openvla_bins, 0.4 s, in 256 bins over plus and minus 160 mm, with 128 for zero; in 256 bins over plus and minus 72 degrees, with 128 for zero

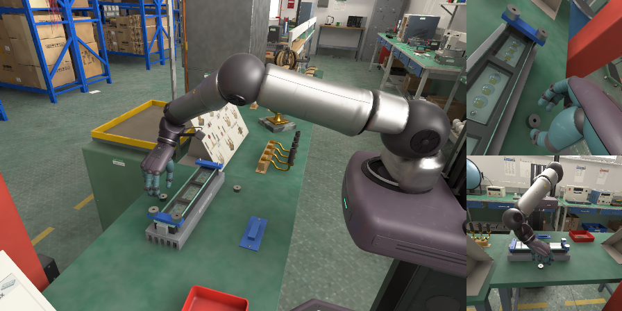R -216 102 848, -4 87 49, -45 42 -79, 37, tips 16 21 124, 24 73 125, 6 73 126, -9 40 66, -21 39 60. Base. Camera 1376, 4 -87 -49

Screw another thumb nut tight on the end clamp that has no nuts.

128 135 132 128 128 128 100 128 128 128 128 128 128 128 128 128 128 128 128 128 128 128 128 128 128
